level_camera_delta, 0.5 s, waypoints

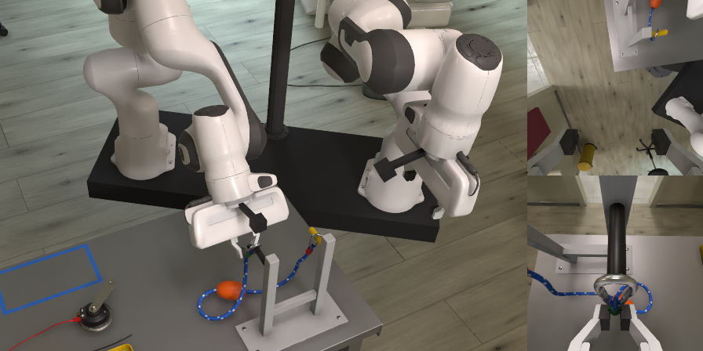R 23 1010 889, 28 80 -53, -88 -1 -48, 11. L 315 786 836, -8 100 -1, -34 -1 94, 80. Camera 1170, 4 67 74, 100 -6 0

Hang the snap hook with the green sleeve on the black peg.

R512500478500500500489 L500500500
